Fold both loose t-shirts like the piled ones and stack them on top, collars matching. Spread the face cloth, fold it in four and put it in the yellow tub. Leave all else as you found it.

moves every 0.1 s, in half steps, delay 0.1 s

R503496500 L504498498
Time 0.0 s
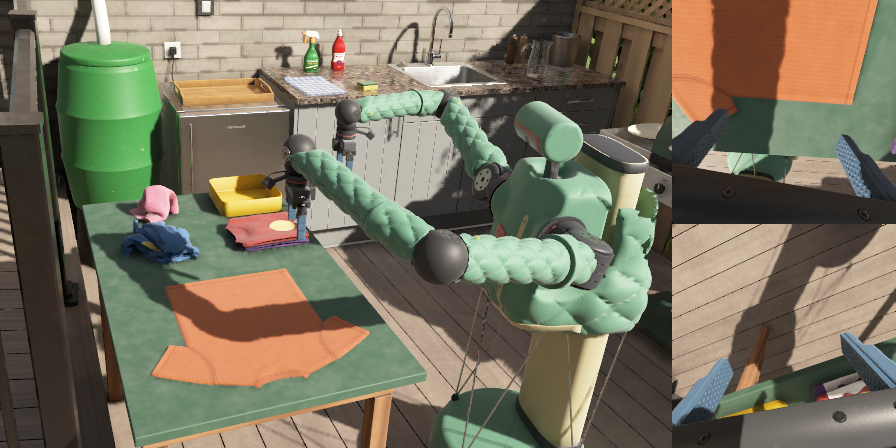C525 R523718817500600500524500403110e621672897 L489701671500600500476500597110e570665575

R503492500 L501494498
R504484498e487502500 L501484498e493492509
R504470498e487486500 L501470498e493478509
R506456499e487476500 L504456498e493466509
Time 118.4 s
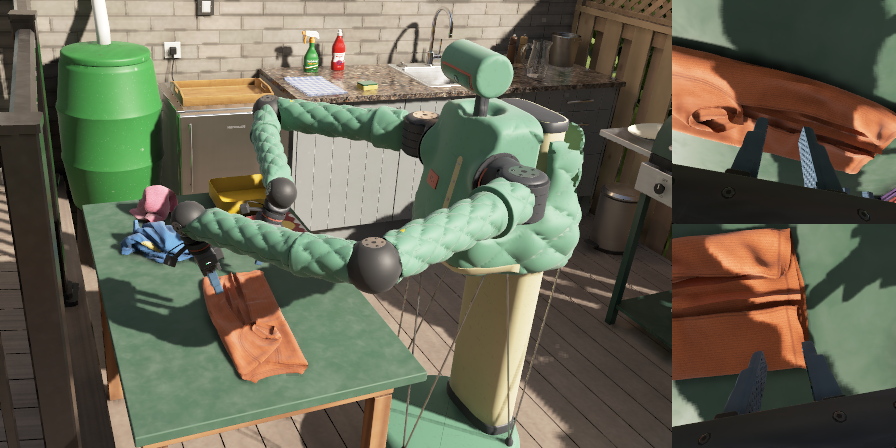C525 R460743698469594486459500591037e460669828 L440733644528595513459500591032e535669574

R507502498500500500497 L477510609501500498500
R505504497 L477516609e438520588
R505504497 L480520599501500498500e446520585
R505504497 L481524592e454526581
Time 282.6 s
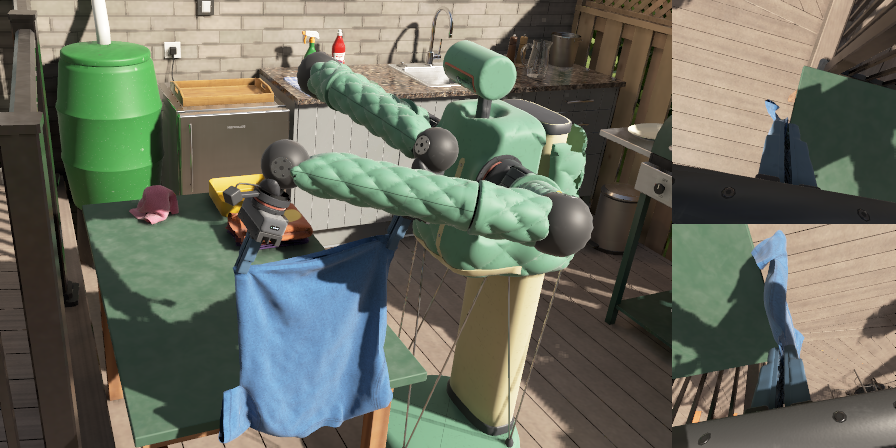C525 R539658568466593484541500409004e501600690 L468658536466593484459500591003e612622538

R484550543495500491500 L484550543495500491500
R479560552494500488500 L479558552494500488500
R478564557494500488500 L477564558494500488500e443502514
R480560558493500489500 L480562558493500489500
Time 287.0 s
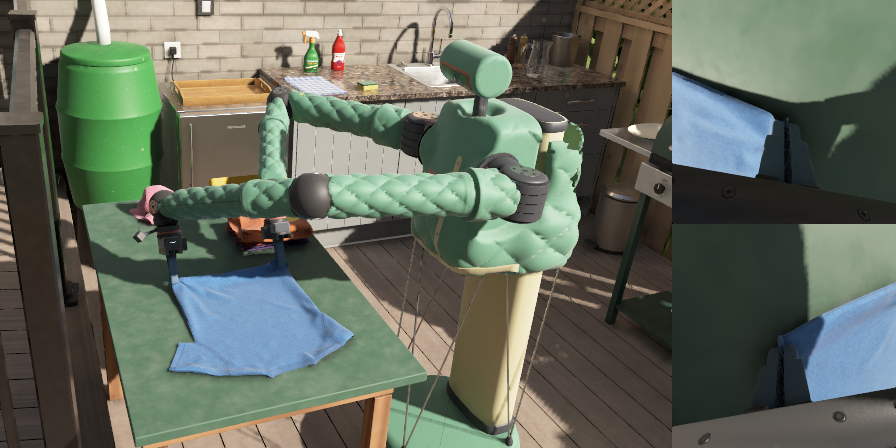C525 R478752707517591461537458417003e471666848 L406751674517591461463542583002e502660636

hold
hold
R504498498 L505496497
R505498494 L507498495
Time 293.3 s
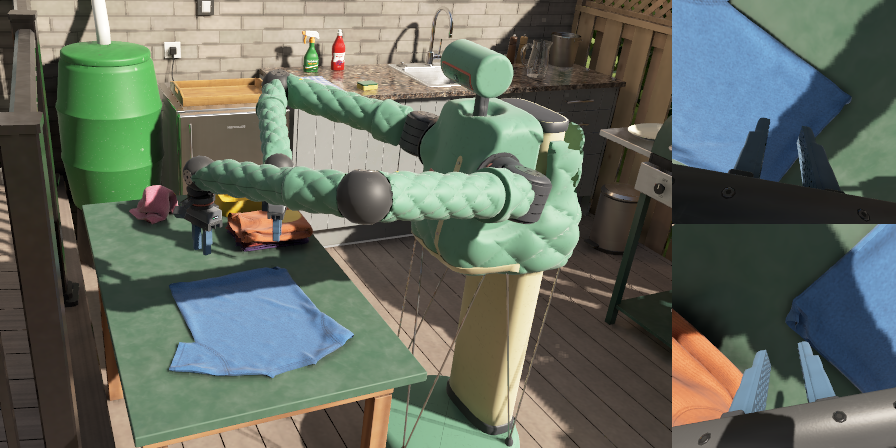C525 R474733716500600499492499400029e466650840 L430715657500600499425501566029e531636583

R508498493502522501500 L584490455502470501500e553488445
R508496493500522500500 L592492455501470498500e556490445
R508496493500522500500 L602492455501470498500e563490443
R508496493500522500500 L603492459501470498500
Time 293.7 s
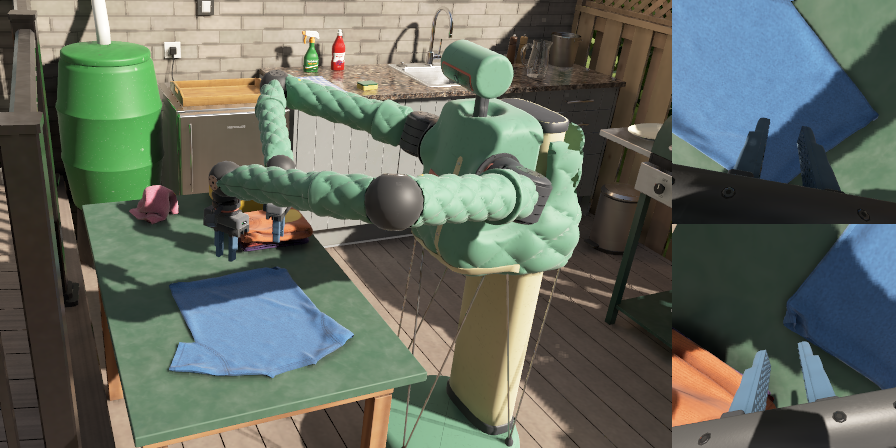C525 R475733715500600500475500403029e465650837 L448714647499600500413499549029e545631569

R508498493500522500500 L604494462500470500500
R507498495500522500500 L606494466498470499500
R508498493500522500500 L606496469500470497500e567494454
R506498492500522500500 L604496475501470498500e566494458
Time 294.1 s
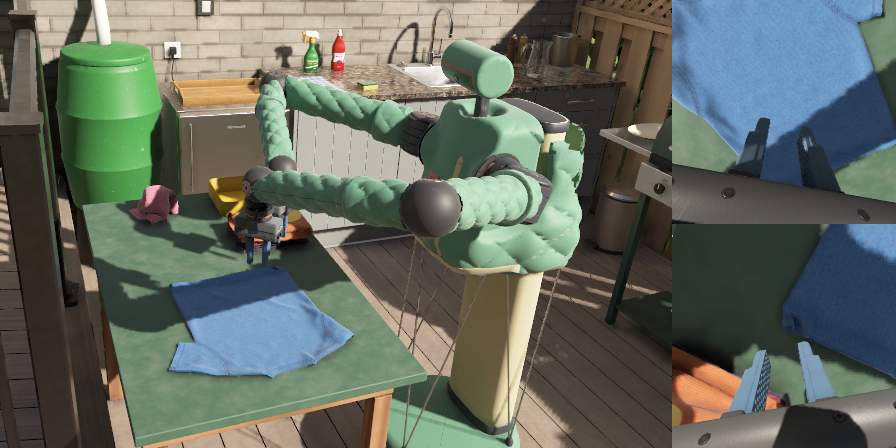C525 R476733714500600500460500408029e465650836 L469713640499600500404499529029e561628557

R506496492500522500500 L603496479501470498500e563500463
R506498492500524500500 L598498486500470500500e560500466
R506498492500524500500 L593498492500472500500e554502471
R506500492500528500500 L589504497501472498500e547504476
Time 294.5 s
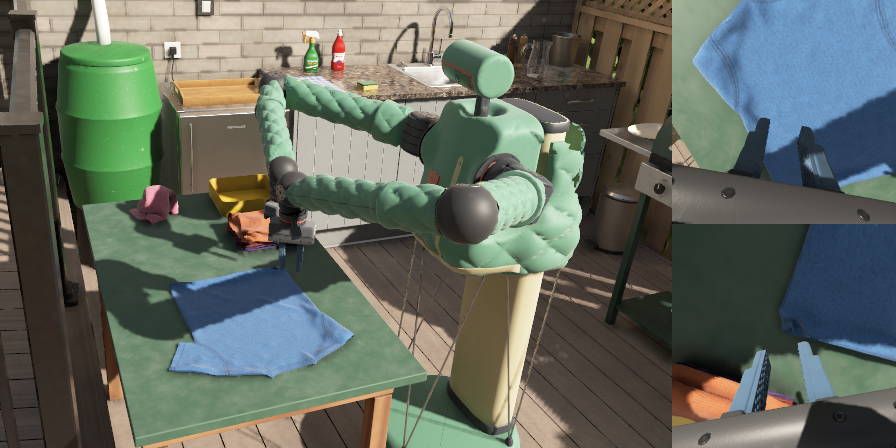C525 R477733713500600500445500416029e464650835 L490713636499600500400499507029e576626549

R505502494500532500500 L588512498501472498500
R505504494500534500500e492502484 L587522500501472498500
R505506494499532502500 L586530501498472499500
R506508492500532503500 L584538503498472499500
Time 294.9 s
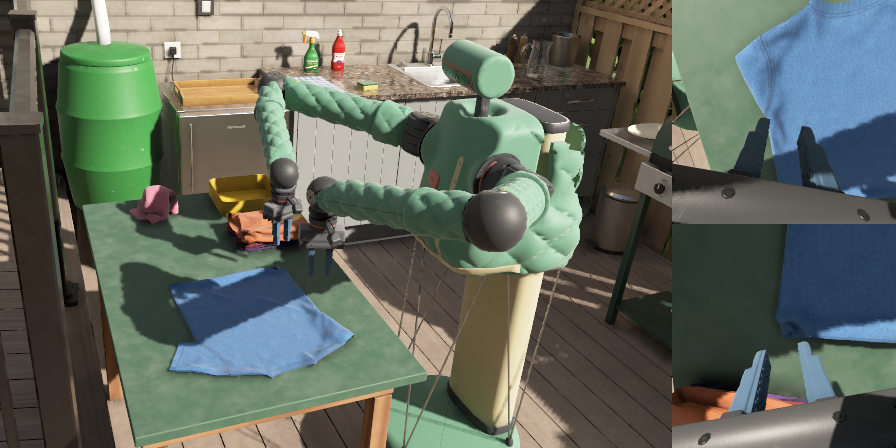C525 R477733711500600500429501430029e463650833 L508716636499600500401499487029e588627543

R506512492502534501500 L585546506500472500500e525528484
R506512492500532500500 L578546508501474498500e522526485
R505510494500526500500 L567542509501478498500e514524488
R502508497500520500500 L554534509500482500500e509522492
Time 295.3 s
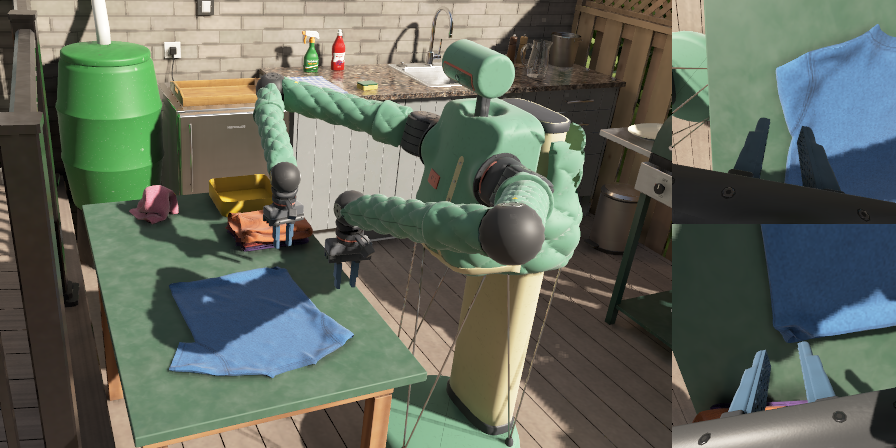C525 R478736710500600501414500448029e462651831 L524725637499600500405499468029e594631540

R502504497500516500500 L538522507500488500500
L522512505500492500500
hold
hold
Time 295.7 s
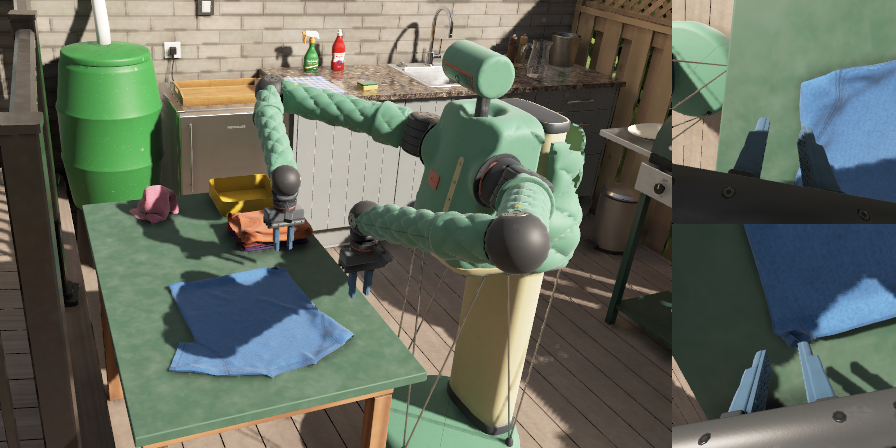C525 R479738709500600501409500459029e461652830 L533730638499600500409500459029e597634538

hold
hold
L500498503
R500498503 L499498504
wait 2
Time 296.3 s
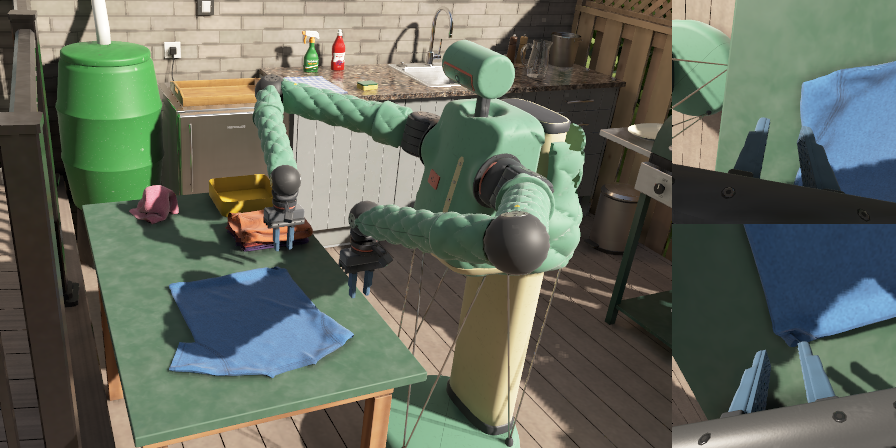C525 R479738709500600501409500459029e461652830 L532731639500600500409500458029e596634538

L502498501
hold
R501500498500500500491 L501500498
R497518485 L497512485
R490540467500502500484 L491526470500502500503
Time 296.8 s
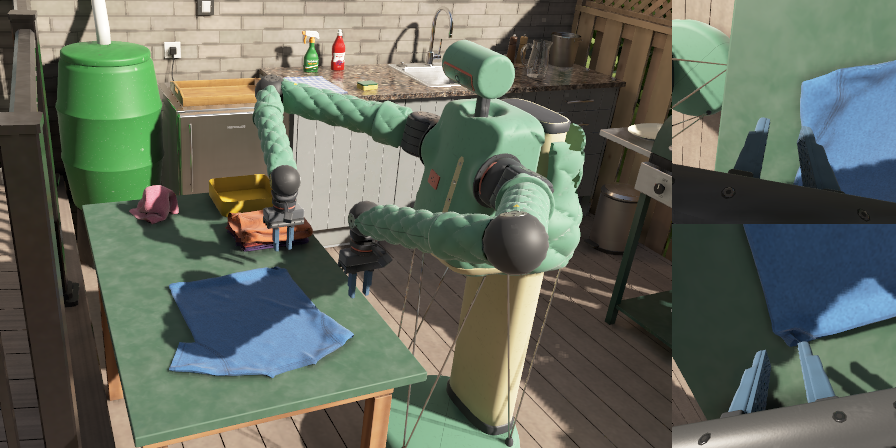C525 R478738709500600501409500459022e461653830 L532731639500600500409500459029e596635538

R490554467e478524454 L487538462
R495556478499500502500 L484542462
R499554494 L483548466
R505550504 L484548472e490526500
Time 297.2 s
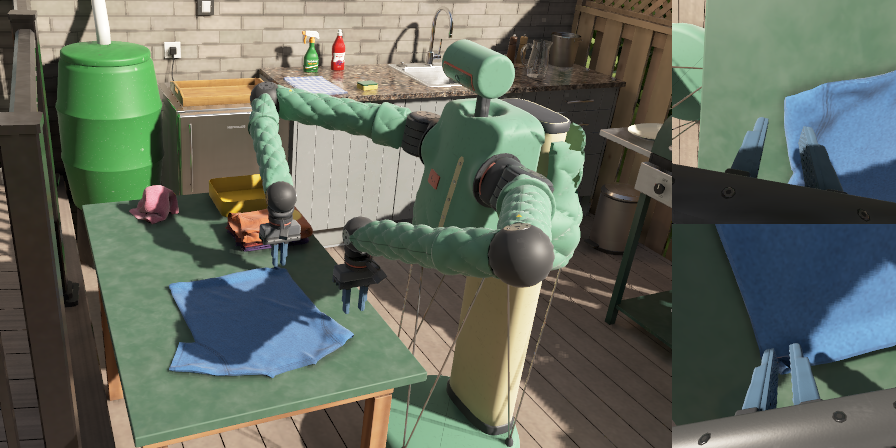C525 R476749703500600501409500459013e458657823 L529739631500600500409500459032e599639536

R504534508 L489532481
L497512495
hold
hold
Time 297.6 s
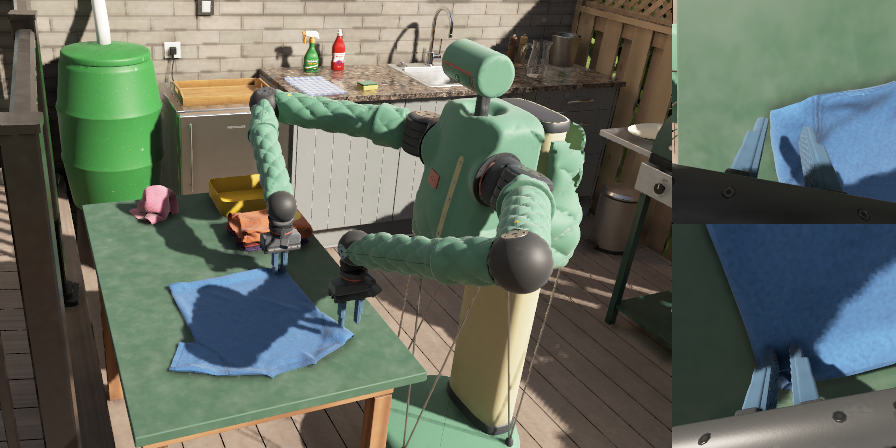C525 R477756704499600500409500459013e458661822 L527745628500600500409500459032e599643536

R504498511
R507498523498500499500
R509500537
R511498544
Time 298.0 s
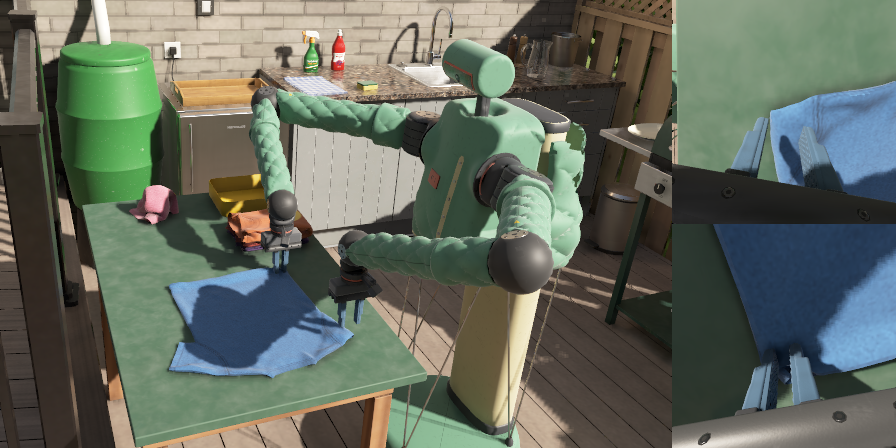C525 R477756707500600500409500459013e459661825 L527745628500600500409500459032e599643536

R513498551 L502496501
R513498551
R513500551501500498500e521498542 Le493500502
R511496544501500498505
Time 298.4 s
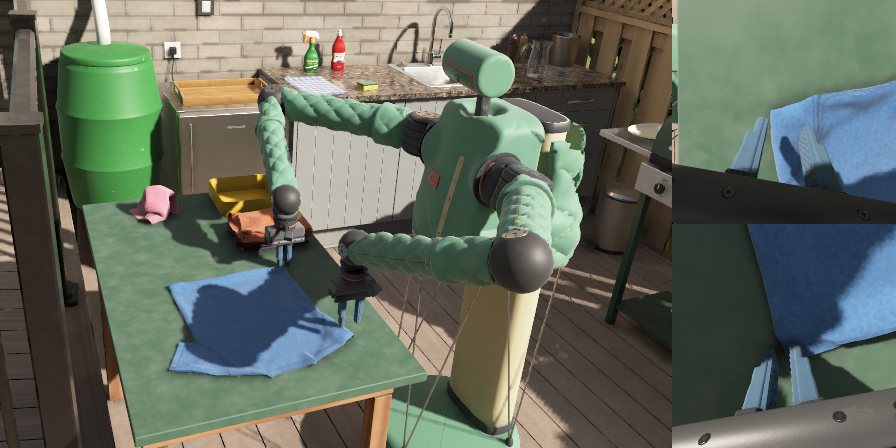C525 R479756717500600499409500459013e463662835 L527745628500600500409500459032e599643536

R509482530
R504468514500500500509
R503462502
R502462494500500500503
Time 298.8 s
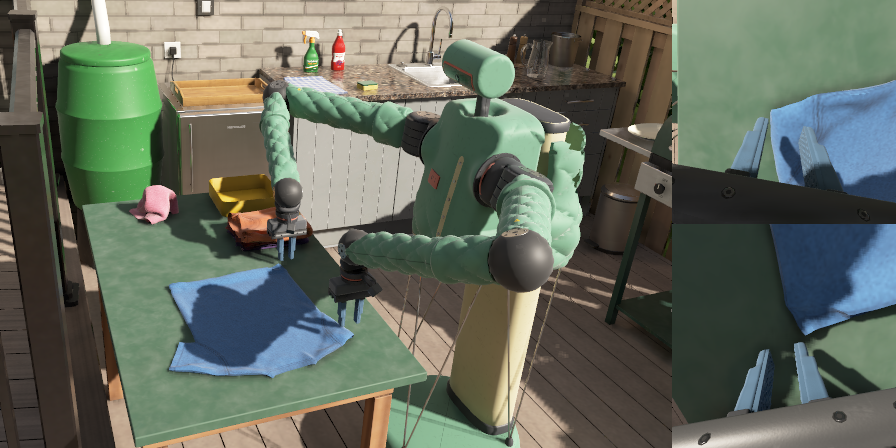C525 R480752722501600499409500459022e467660842 L527745628500600500409500459032e599642536

R499468482
R494474469502500501503
R489482459
R489486456500500500500e474490446
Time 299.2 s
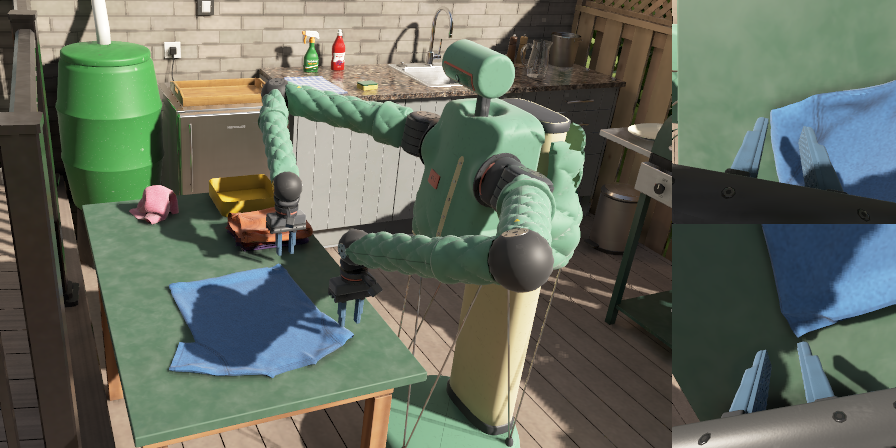C525 R480746718500600500409500459028e466658839 L527745628500600500409500459032e599642536

R490492461
R494494469
R498496483
hold
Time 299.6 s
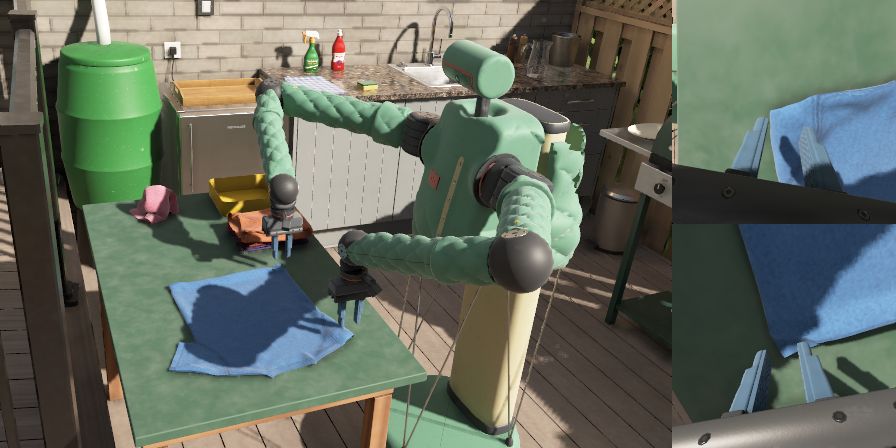C525 R478745710501600500409500459028e462656831 L527745628500600500409500459032e599642536

R502498501
hold
R502502501 L502502501
R500518503 L502518501
R502538504 L502536501
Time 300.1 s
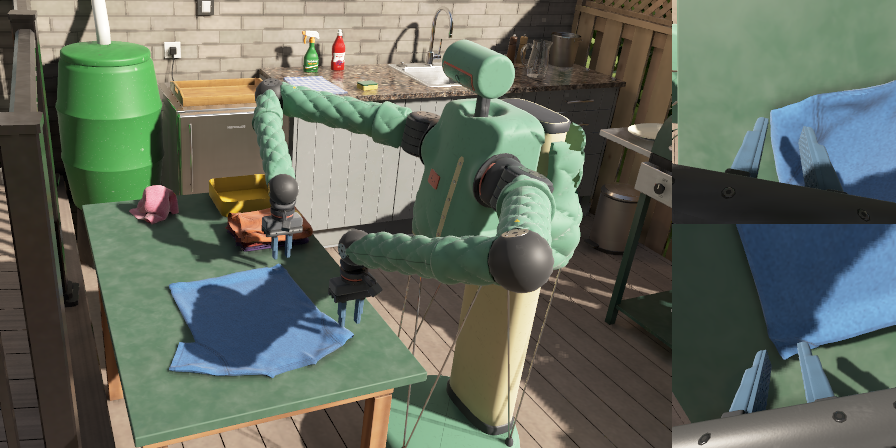C525 R478745710500600500409500459028e461656830 L527745628500600500409500459032e599642536

R501550506 L502548501500500497500
R499548504e494524485 L502546501
R502530504 L502528501
R502508501
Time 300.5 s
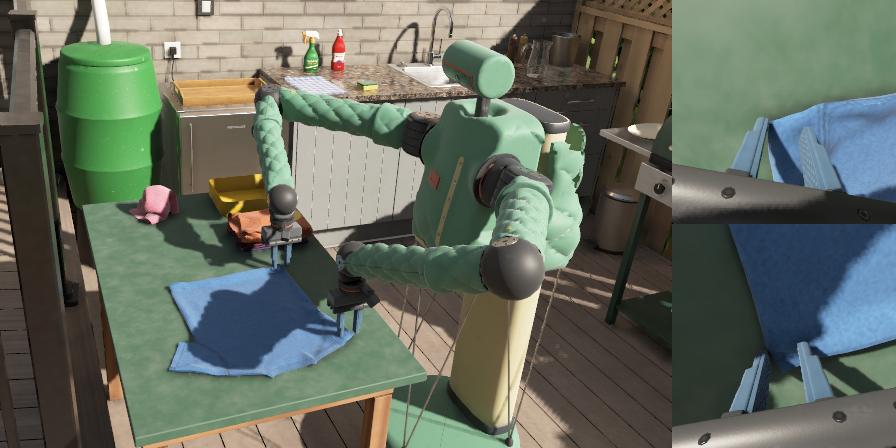C525 R477755710501600500409501459028e461661829 L527754628501600500409501459032e596647536

L502496501500498503497
L502498501499498502496
L502498501500500500509
hold
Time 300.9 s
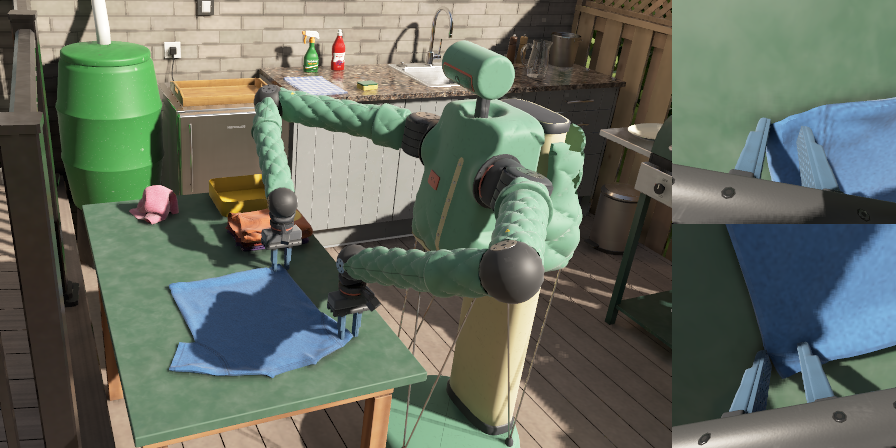C525 R477756711500600500409500459028e461661829 L527756628500600500409500459029e596648536

hold
hold
hold
R502498501 L502500501
R502500501 L502502501
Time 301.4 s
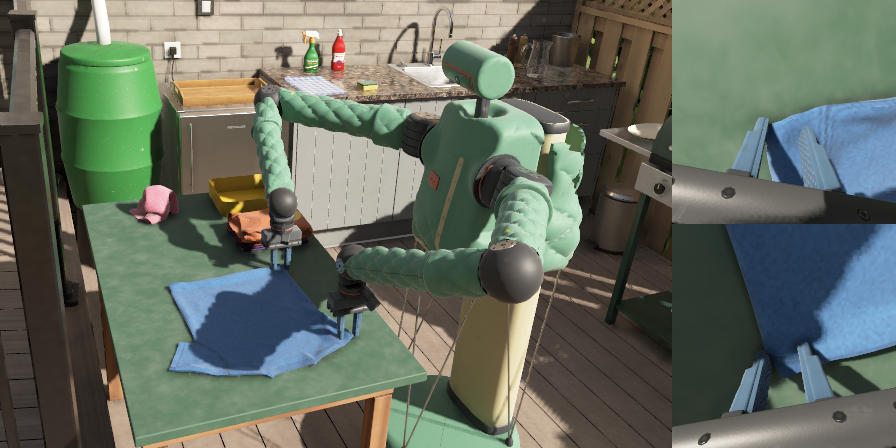C525 R477756711500600500409500459028e461661829 L527756628500600500409500459031e596648536

R502504501 L502504501
R502504501
R503504500 L503502500
R503504500 L503502500
